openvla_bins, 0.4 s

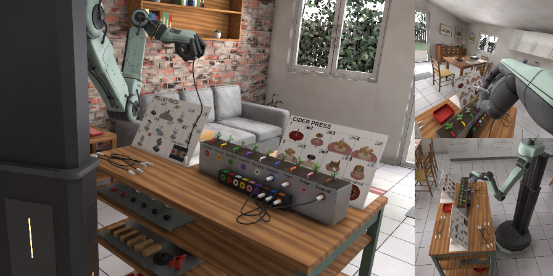R -40 -311 1505, 45 75 49, 86 -22 -45, 0, tips 23 41 128, 25 67 131, 8 54 76, -13 52 67. Base. Camera 1468, 5 -96 -28

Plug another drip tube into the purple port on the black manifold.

109 182 124 115 154 130 0 128 130 127 128 126 127 128 128 128 128 128 128 128 128 128
